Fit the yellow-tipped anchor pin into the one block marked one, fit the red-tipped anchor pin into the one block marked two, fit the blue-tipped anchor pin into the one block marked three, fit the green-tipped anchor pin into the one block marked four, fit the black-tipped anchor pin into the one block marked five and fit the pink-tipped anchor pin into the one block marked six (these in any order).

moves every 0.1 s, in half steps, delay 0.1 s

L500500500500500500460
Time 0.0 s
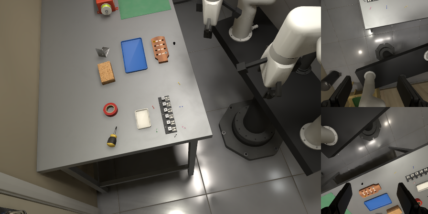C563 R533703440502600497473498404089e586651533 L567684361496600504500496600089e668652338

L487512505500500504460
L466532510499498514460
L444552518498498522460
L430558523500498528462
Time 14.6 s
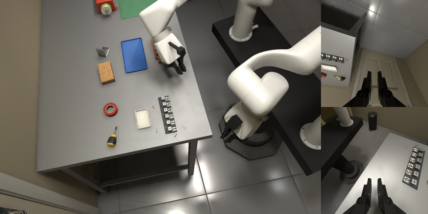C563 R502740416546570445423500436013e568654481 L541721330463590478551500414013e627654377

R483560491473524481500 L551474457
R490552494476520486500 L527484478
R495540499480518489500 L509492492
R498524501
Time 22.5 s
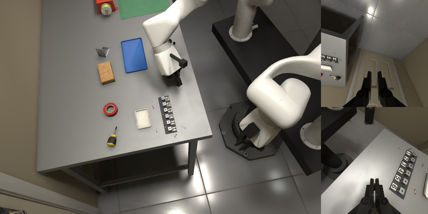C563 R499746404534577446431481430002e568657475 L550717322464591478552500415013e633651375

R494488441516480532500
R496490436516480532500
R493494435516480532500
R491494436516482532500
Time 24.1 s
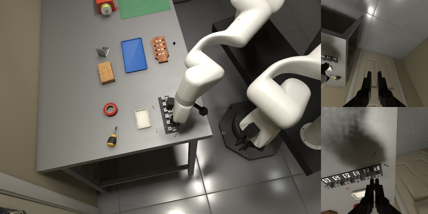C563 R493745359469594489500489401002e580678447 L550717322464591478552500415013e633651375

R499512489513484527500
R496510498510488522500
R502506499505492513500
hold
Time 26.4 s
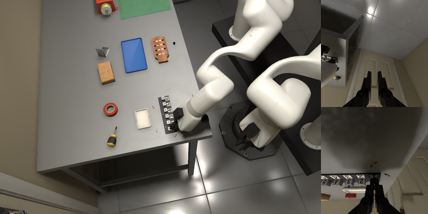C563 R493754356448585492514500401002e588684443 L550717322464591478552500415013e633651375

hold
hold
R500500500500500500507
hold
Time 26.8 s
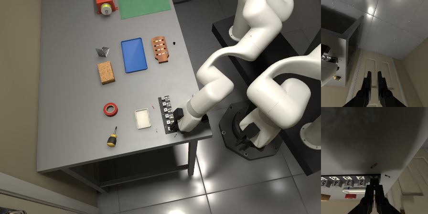C563 R493754356448585492514500401003e588684443 L550717322464591478552500415013e633651375

hold
hold
hold
hold
R499492498495506491500
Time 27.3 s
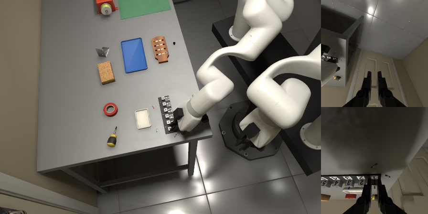C563 R493754356448585492514500401013e588684443 L550717322464591478552500415013e633651375

R497484499492512482500
R491476505488516475500
R493478508485518469500
R490478510484520468500
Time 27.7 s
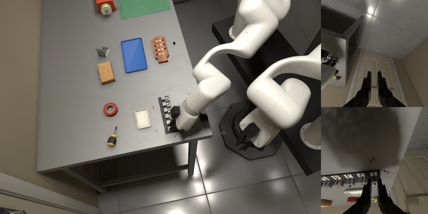C563 R492752356457590491507494400013e584682444 L550717322464591478552500415013e633651375

R486478515484520468500
R485482518483518466500
R484484521483518466500e461488516
R481484523484520468500
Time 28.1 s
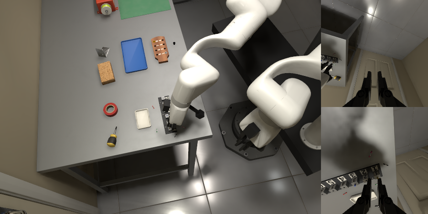C563 R490748359476596485490483402013e575679447 L550717322464591478552500415013e633651375

R482488524484520468500
R476488530484520468500
R475490533484520468500
R476494530484518468500
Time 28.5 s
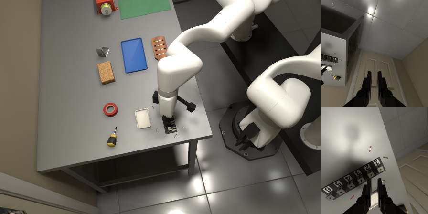C563 R486745364495597476472476407013e567677451 L550717322464591478552500415013e633651375

R477496532483518466500
R473498534481520467500
R473500534484520468500
R477504532484520468500
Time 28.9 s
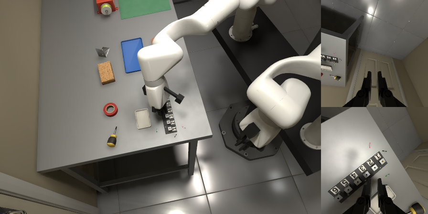C563 R481744370513593465454474415013e558676455 L550717322464591478552500415013e633651375

R476506530484520468500
R475510533484520468500
R476512530484518468500
R479514528484518468500
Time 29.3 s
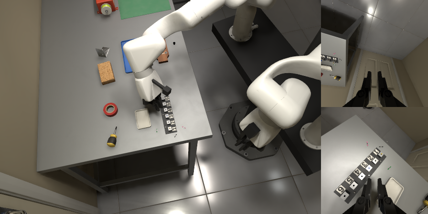C563 R476744377527584452437477426013e550677460 L550717322464591478552500415013e633651375

R480514525484520468500
R482518524484520468500
R484524521484520468500
R486522515482520469500e472520511
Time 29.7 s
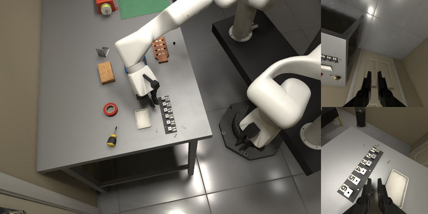C563 R472748382537570439423486437013e543680464 L550717322464591478552500415013e633651375

R487522514482518469500
R491524512485516474500
R494520506488514479500
R500508500493508488500
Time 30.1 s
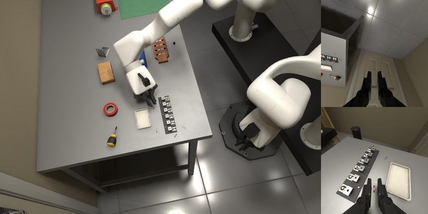C563 R469752385541554427414497449013e537684466 L550717322464591478552500415013e633651375

R500504500
hold
hold
hold
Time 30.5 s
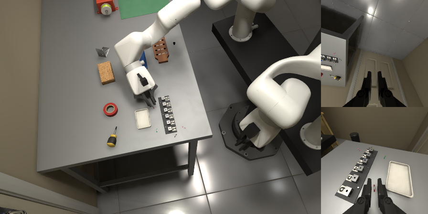C563 R469753385541550424412500452013e536684467 L550717322464591478552500415013e633651375

hold
hold
R500508500500498500500
R500514500
R500516500
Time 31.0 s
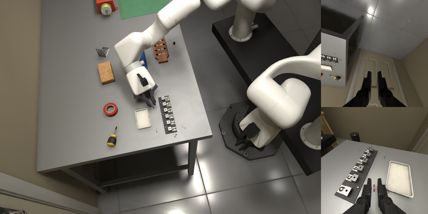C563 R469754385542550424413500451013e536685467 L550717322464591478552500415013e633651375

hold
R501502497
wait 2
R502502499500498500487
hold
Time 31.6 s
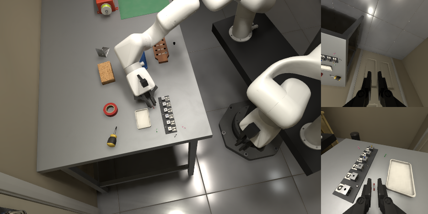C563 R469756385542550424413500451013e536686467 L550717322464591478552500415013e633651375

R500502500500500500500
hold
hold
hold
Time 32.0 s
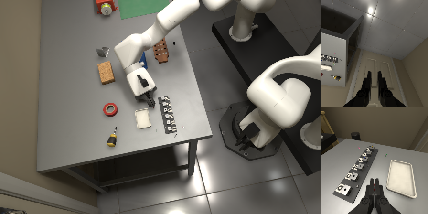C563 R469756385543550425413500451002e535686467 L550717322464591478552500415013e633651375

hold
hold
R502492499505496509500
R503482498510490517500
R508470493513484527500
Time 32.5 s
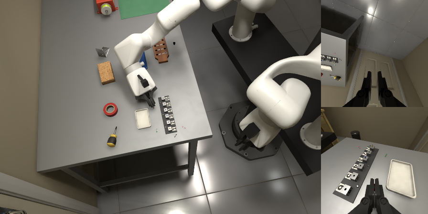C563 R469755385542553426414498449002e536686467 L550717322464591478552500415013e633651375

R510468490515480531500
R514470485515478531500
R514474485517480530500
R516478484516480532500
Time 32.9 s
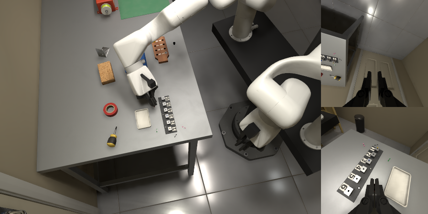C563 R471749383539568438423487437002e541682464 L550717322464591478552500415013e633651375

R519476480516480532500
R520482479516480532500
R519486480516482532500
R524488477516482532500
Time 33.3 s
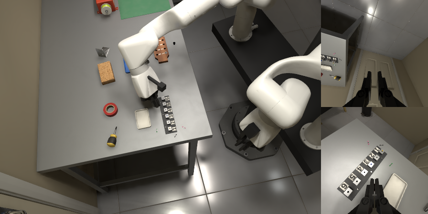C563 R475745379530582451437478425002e548678461 L550717322464591478552500415013e633651375

R525488474517482530500
R525492474518480531500e543494475
R521494476516480532500e546496476
R526496476516480532500
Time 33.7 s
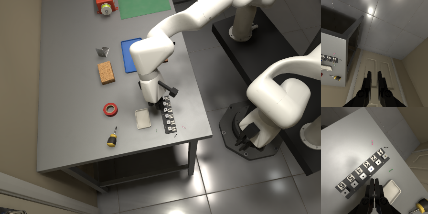C563 R480743374516592464453475415002e556675457 L550717322464591478552500415013e633651375

R522500478516480532500
R524502477516480532500
R522504478515482531500
R522506478515482531500
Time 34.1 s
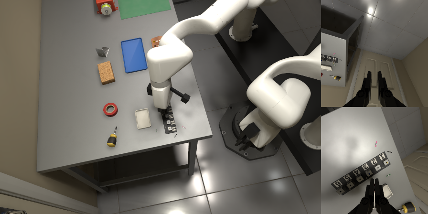C563 R484743370499597475472476407002e565674454 L550717322464591478552500415013e633651375

R519506480516482532500
R518510483518480531500
R518512483516480532500
R515512487516480532500
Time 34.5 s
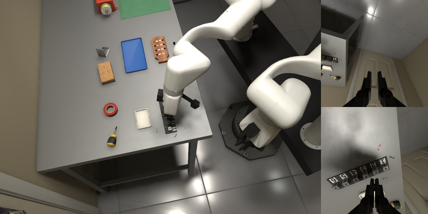C563 R488744366481597484490482402002e573674451 L550717322464591478552500415013e633651375

R513512490516482532500
R509514492516482532500
R508518493515482531500
R505516497513484527500e543514487
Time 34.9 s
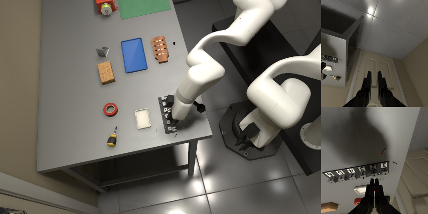C563 R491747364461592491506493400002e582675449 L550717322464591478552500415013e633651375

R502508499510488522500
R503506501507492512500
hold
hold
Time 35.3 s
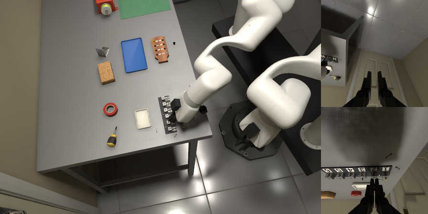C563 R491749363451587493514500401002e589677447 L550717322464591478552500415013e633651375

hold
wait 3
R499510498499500503500
R499520498
R500524500
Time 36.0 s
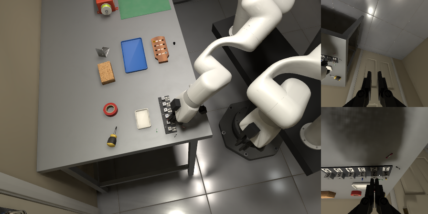C563 R491750363450586493514500401002e589677447 L550717322464591478552500415013e633651375

R500514500
R498508501
R501510502
hold
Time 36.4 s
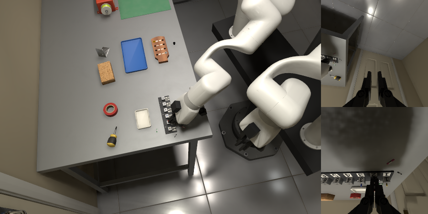C563 R491753363450586493514500401002e589679446 L550717322464591478552500415013e633651375

R501506502
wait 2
R501504502
R501500502
R503500501
hold
R502502499
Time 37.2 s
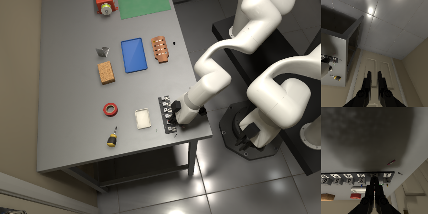C563 R491753363450586493514500401002e589679446 L550717322464591478552500415013e633651375

R500504500
hold
hold
hold
hold
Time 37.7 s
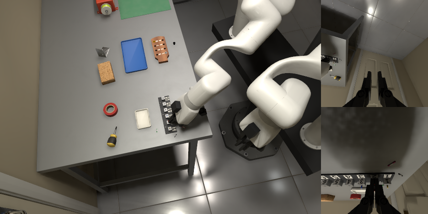C563 R491753363450586493514500401002e589679446 L550717322464591478552500415013e633651375

R500502500
R500504500
R500506500
hold
R500502500
hold
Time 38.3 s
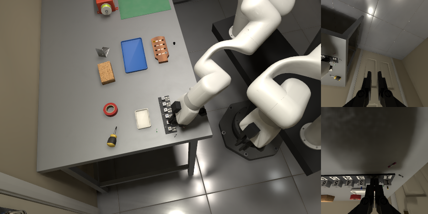C563 R491754363450586493514500401002e589679446 L550717322464591478552500415013e633651375

hold
R500500500500500500510
R500500500500500500507
hold
R499500498
hold
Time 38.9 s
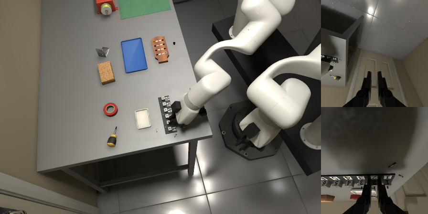C563 R491754363450586493514500401013e589679446 L550717322464591478552500415013e633651375

hold
hold
hold
R500492500499504489500
R499482498496508477500
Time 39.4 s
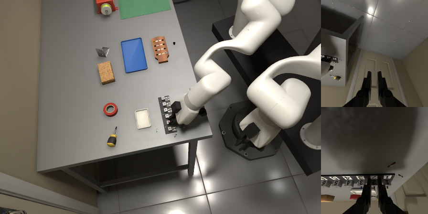C563 R491754363450586493514500401013e589679446 L550717322464591478552500415013e633651375

R499472498494512469500
R505474497494512465500
R510476494493512463500
R507476496492512461500
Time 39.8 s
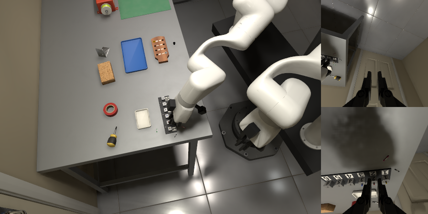C563 R492750363466594493507495400013e581677447 L550717322464591478552500415013e633651375

R509480495492512461500
R512484493492514461500
R515486494492514461500
R513490495493514460500
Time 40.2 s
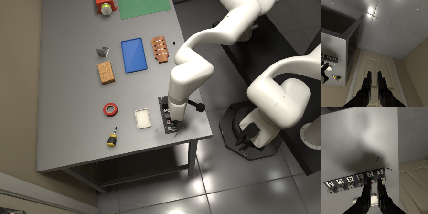C563 R494746362491599489496489401013e570678449 L550717322464591478552500415013e633651375

R511492496493512460500
R515498494493512460500
R515500494492512461500
R513502495492512461500
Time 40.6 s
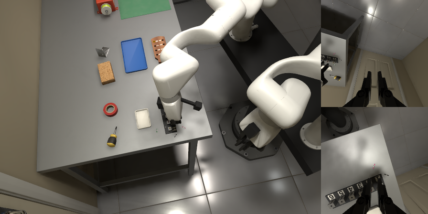C563 R497744360516597484483487402013e558684449 L550717322464591478552500415013e633651375

R514506497492514461500
R511510496493514460500
R511512496493514460500
R508518498493512460500
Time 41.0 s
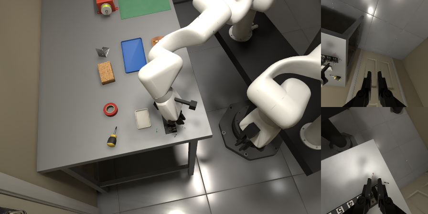C563 R500744359539589477471488405013e548692451 L550717322464591478552500415013e633651375

R508518498492512461500
R507522496492512461500
R504528500492514461500
R502528499493514463500
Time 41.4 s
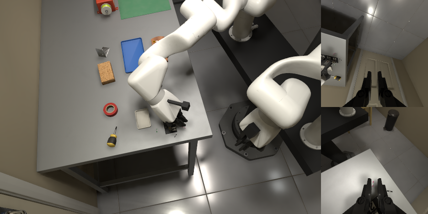C563 R502748359559574468460493409013e538703454 L550717322464591478552500415013e633651375

R500526500495512466500e468576516
R498524501495508475500e470590517
R499514503497504486500e484560512
hold
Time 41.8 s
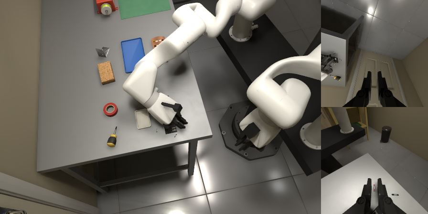C563 R502753359571558461452500412013e532717457 L550717322464591478552500415013e633651375

hold
hold
hold
hold
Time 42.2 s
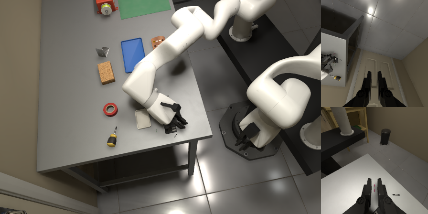C563 R502753359572556460451500413013e532720458 L550717322464591478552500415013e633651375

hold
R495510503501502497500e500494500
R502518503502498499500e502488499
R512518500502496499500e506504494
R509506495e507520492
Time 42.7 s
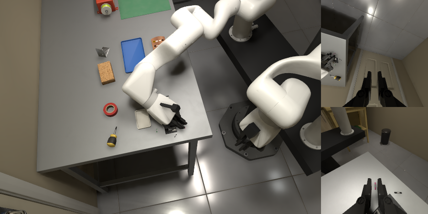C563 R501756359573556460451501413013e532719458 L550717322464591478552500415013e633651375

R499506498500500500500e505520493
R490504503e504510495
Re506504494
Re506502494
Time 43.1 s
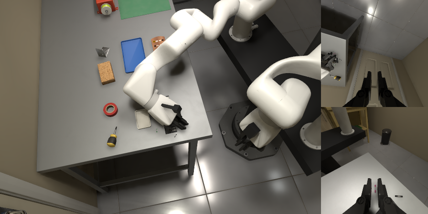C563 R502756359573556460452500412013e532721457 L550717322464591478552500415013e633651375

Re506502494
Re504502495
Re504502495
Re500486500
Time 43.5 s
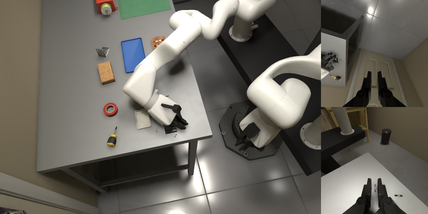C563 R502756359573556460452500412013e532721457 L550717322464591478552500415013e633651375

hold
R497506502
R496508505
R495506503e496492505
Re496490505
